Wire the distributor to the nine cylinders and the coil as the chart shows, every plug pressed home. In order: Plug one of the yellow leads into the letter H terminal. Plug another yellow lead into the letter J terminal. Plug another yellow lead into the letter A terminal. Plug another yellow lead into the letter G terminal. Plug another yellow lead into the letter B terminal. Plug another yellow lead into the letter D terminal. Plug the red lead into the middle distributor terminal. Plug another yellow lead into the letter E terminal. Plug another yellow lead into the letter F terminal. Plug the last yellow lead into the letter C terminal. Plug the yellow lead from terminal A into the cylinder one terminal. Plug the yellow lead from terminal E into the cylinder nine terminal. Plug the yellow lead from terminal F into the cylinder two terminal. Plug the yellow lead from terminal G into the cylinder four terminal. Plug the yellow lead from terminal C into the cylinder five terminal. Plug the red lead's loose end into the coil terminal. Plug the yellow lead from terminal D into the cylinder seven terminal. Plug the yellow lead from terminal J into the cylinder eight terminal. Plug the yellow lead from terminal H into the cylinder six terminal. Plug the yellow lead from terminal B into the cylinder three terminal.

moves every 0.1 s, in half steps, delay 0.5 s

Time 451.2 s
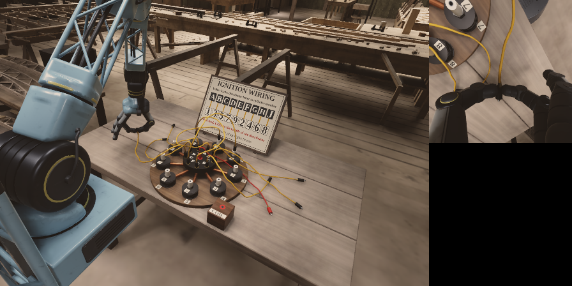C534 R421658499494599492405492471006t500483656i530595676m500512659r470600675e448500433

R541416474474546502500
R541420474474546505500
R543428472474546508500
R549440473476546509500
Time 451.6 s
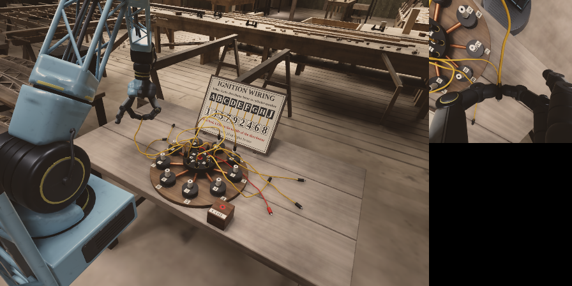C534 R431636492493598481400492496006t500483656i530595676m500512659r470599675e449489421

R556452471474548511500
R561460469476548512500
R567468466479548515500
R570472463480550519500
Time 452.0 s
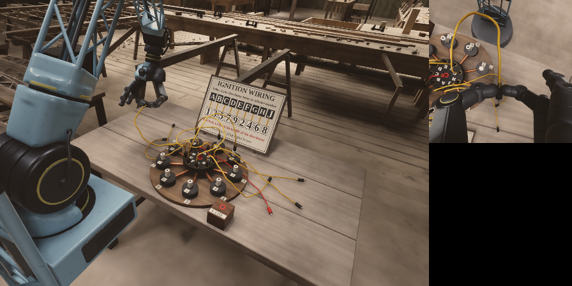C534 R439618485483594469405493530005t500483656i530595676m500512659r470599675e451484413

R573472463481550521500
R571474464484548521500
R569474464484548521500
R567474463487548524500
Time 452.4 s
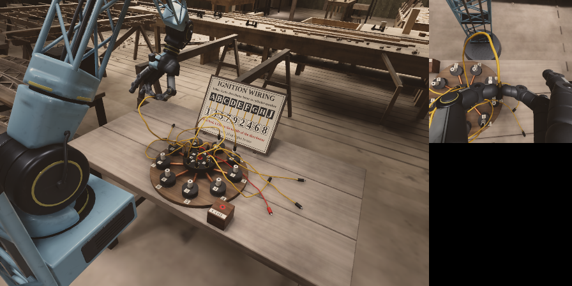C534 R450606479465586463422494562005t500483656i530595676m500512659r470599675e457483409

R569476464490548524500
R567478466493546524500
R564480466494546523500
R559488466497544523500
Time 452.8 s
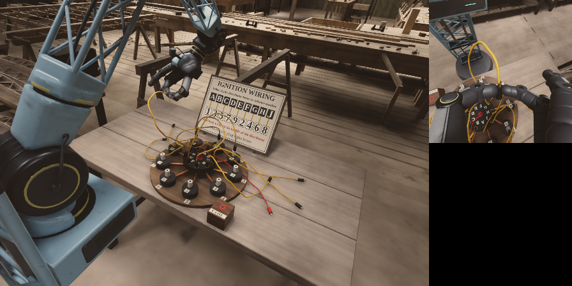C534 R462601472444577469446494584005t500483656i530595676m500512659r470599675e467484402

R554498464500542523500
R552514464501542521500
R549530464502542523500
R547542460504542521500
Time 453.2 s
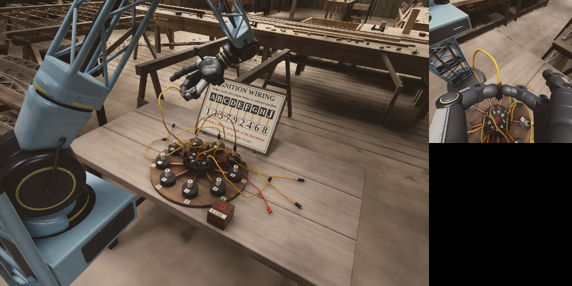C534 R478594464422562490484496599005t500483656i530595676m500512659r470599675e476484394

R546550458507544521500e549522470
R546552456508544520500
R546552456507540519500
R552546453508540517500
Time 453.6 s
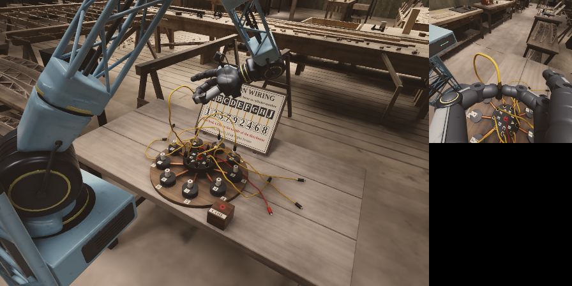C534 R489594457414549516516497599005t500483656i530595676m500511659r470599675e484485385

R555538450510540516500
R550536451511536514500
R542540460511534512500
R530556471510530510500
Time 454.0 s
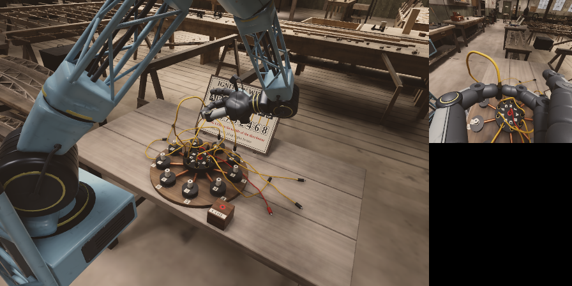C534 R499603449417534545547498588005t500483656i530594676m500511659r470598675e494490378

R517574481510528510500
R509592492510526507500
R503600497508520506500e564586494
R500598500504514504500
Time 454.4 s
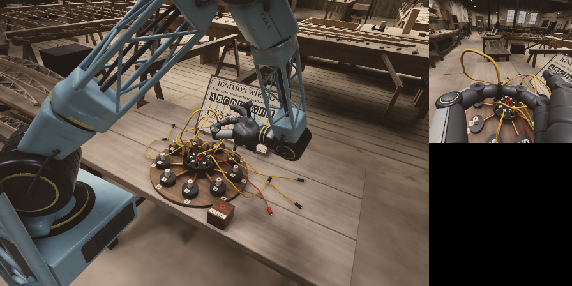C534 R511612440430521569570499571005t500483656i530594676m500511659r470598675e506497369

R499590501501508501500
R500578500500504500500
R500568500
R500558500
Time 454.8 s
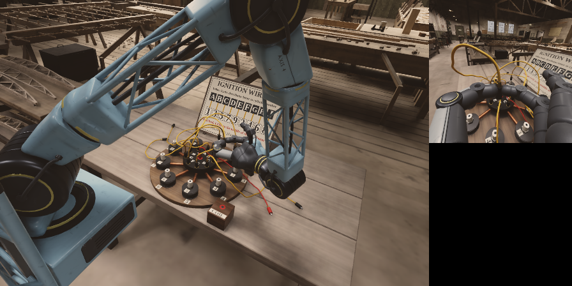C534 R516627436445510583584500555005t500483656i530595676m500511659r470598675e518510362

R499548499
R500532500
hold
Rt500515491m500476484
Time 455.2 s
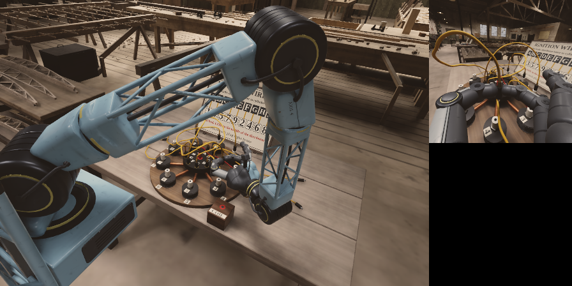C534 R516646436451506587587500549005t500483656i530594676m500511659r470598675e529528363

R499498499
hold
hold
hold
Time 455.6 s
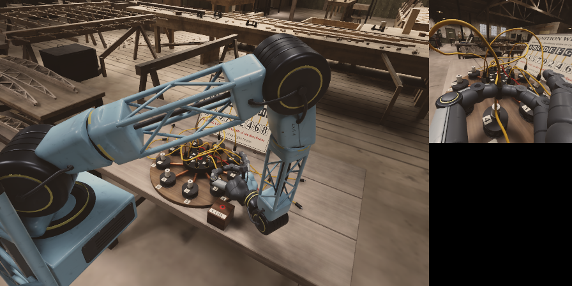C534 R516656436451507587587500549005t500483656i530594676m500511659r470598675e534537363

R500506500
R500514500e504512507
R500514500e504514507
R499510501t500516491m500473482e503510506
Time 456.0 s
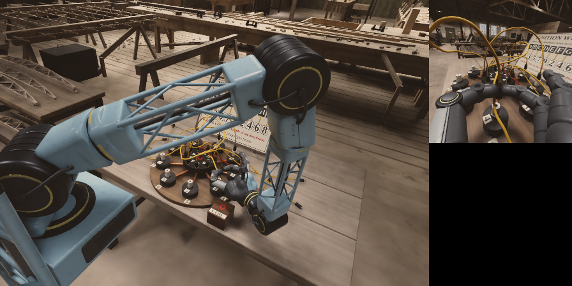C534 R516657436451507587587500549005t500483656i530594676m500511659r470598675e534537363

R500506500
R500504500
hold
hold
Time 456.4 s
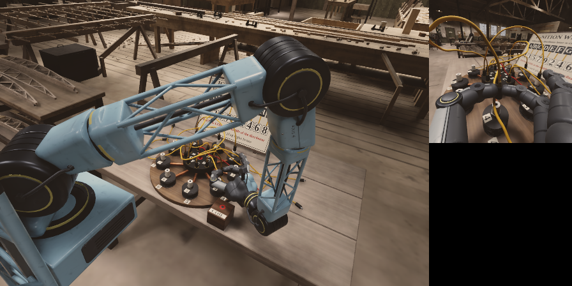C534 R516658436451507587587500549005t500483656i530594676m500511659r470598675e534539364

hold
R494504503504500501500
R490508504508500503500
R490510504
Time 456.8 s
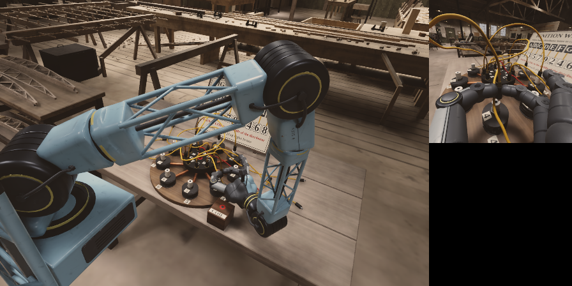C534 R516660436451507587587500549005t500483657i530594676m500511660r470598675e535540364

R493510501504500501500
R496508501
R500508500
R500510500
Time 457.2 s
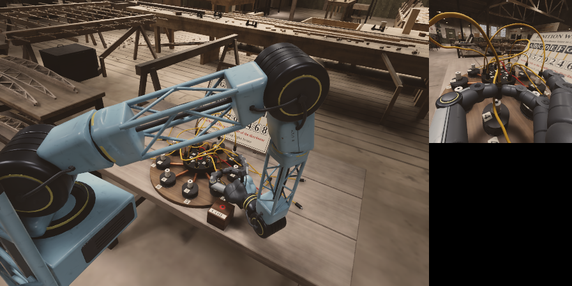C534 R515660436451505587587500549005t500483657i530594676m500511660r470598675e535541364

R497512500
R500514500
R500516500
R500516500
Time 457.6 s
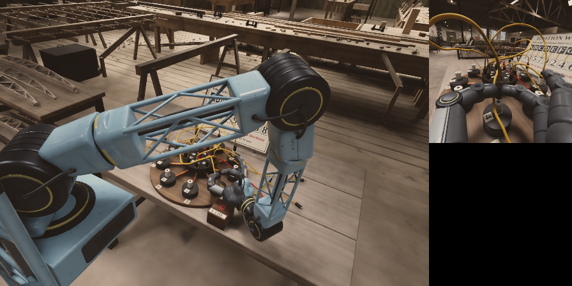C534 R514662436451502587587499549005t500483657i530594676m500511660r470598675e537546363

hold
R499510501
hold
hold
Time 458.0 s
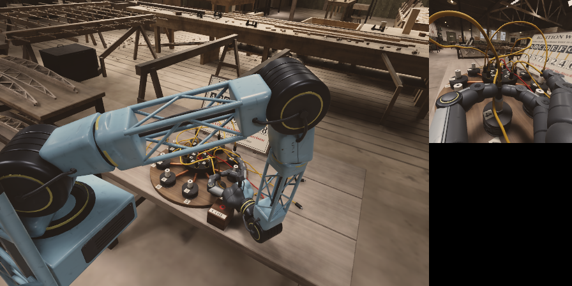C534 R514664436451502587587499549005t500483657i530594676m500511660r470598675e537548364

R499504501
R499500501
R499500501
hold
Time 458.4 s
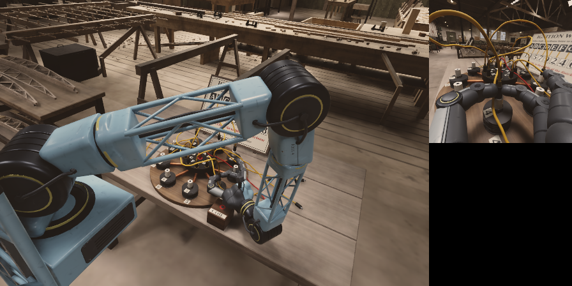C534 R514665436451502587587499549005t500483657i530594676m500511660r470598675e538549363

hold
R499498501
R499494501
R499488501
R499482501
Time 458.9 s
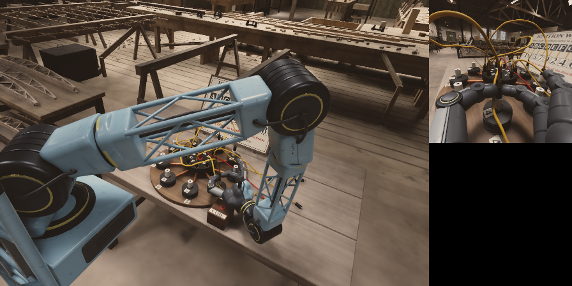C534 R514665436451502587587499549005t500483657i530594676m500511660r470598675e538548363

R500476500
R500472500
R500468500
R500458500e484460504
R499452499
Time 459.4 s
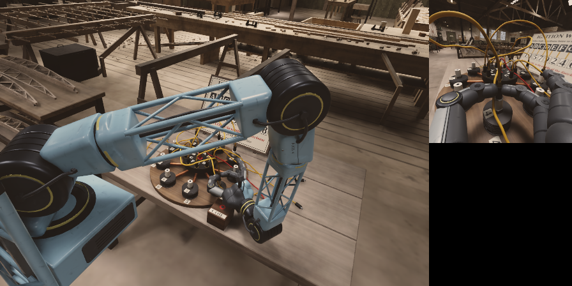C534 R514664436451502587587499549005t500483657i530594676m500511660r470598675e537548363

R499450501
R500454500
R500462500
R500472500
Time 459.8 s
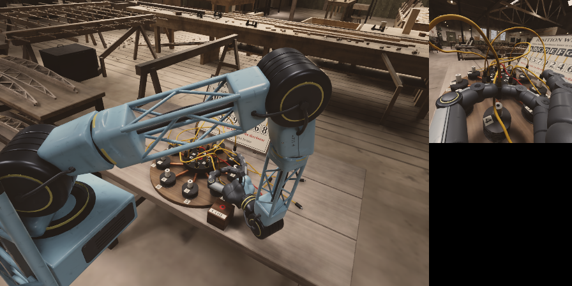C534 R514658436451502587587499549005t500483657i530594676m500511660r470598675e536542362

R500482500
hold
hold
hold
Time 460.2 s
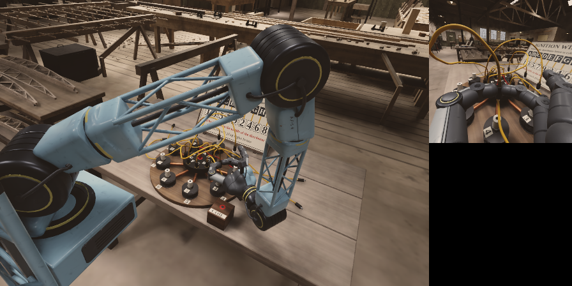C534 R514648436451502587587499549005t500483657i530594676m500511660r470598675e532532362

hold
R493502496
R487504493
R479510490
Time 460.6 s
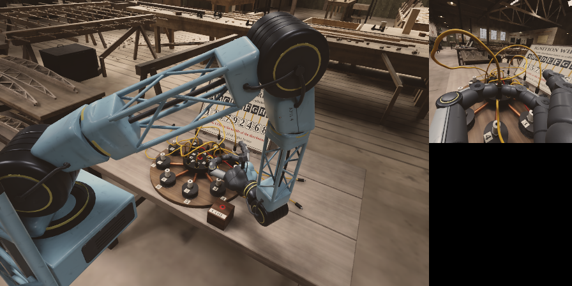C534 R514644436451502587587499549005t500483657i530594676m500511660r470598675e530528362

R476518487
R476528487
R480534488
R487538493
